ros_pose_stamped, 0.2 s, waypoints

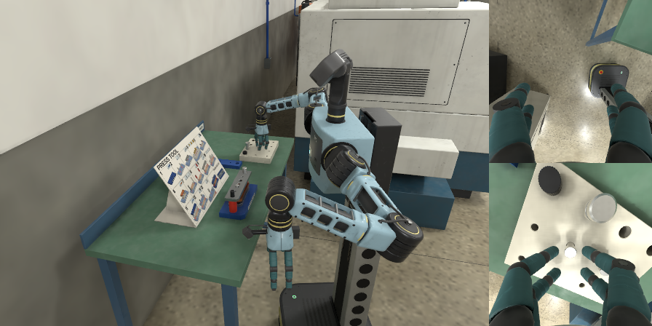R 283 -599 918, 0 0 -100, 23 -97 0, 32, tips 19 -24 131, 19 24 131, -19 23 131, -19 -23 131. L 299 480 1081, 0 0 -100, 0 -100 0, 112, tips 19 66 131, 19 -66 131, -19 -66 131, -19 66 131. Base. Camera 379 1137 1738, 0 -88 -47, -100 1 -3
right_pose: {position: {x: 0.2825, y: -0.5992, z: 0.9184}, orientation: {x: 0.993, y: 0.118, z: -0.001, w: 0.000}}
right_gripper: {position: 0.0319}
right_thumb: {thumb_x: 0.0189, thumb_y: -0.0240, thumb_z: 0.1312}
right_index: {index_x: 0.0186, index_y: 0.0241, index_z: 0.1315}
right_middle: {middle_x: -0.0186, middle_y: 0.0232, middle_z: 0.1312}
right_ring: {ring_x: -0.0186, ring_y: -0.0231, ring_z: 0.1310}
left_pose: {position: {x: 0.2988, y: 0.4801, z: 1.0811}, orientation: {x: -1.000, y: 0.000, z: 0.001, w: 0.000}}
left_gripper: {position: 0.1117}
left_thumb: {thumb_x: 0.0186, thumb_y: 0.0661, thumb_z: 0.1311}
left_index: {index_x: 0.0186, index_y: -0.0661, index_z: 0.1310}
left_middle: {middle_x: -0.0186, middle_y: -0.0661, middle_z: 0.1310}
left_ring: {ring_x: -0.0186, ring_y: 0.0661, ring_z: 0.1310}
base: {forward: 0.0000, left: 0.0000, turn_left: 0.000}

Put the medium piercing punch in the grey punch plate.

right_gripper: {position: 0.0074}
right_thumb: {thumb_x: 0.0189, thumb_y: -0.0120, thumb_z: 0.1312}
right_index: {index_x: 0.0186, index_y: 0.0111, index_z: 0.1314}
right_middle: {middle_x: -0.0186, middle_y: 0.0112, middle_z: 0.1312}
right_ring: {ring_x: -0.0186, ring_y: -0.0111, ring_z: 0.1310}
left_pose: {position: {x: 0.2986, y: 0.4802, z: 1.0811}, orientation: {x: -1.000, y: 0.000, z: 0.000, w: 0.000}}
base: {forward: 0.0001, left: -0.0002, turn_left: 0.000}
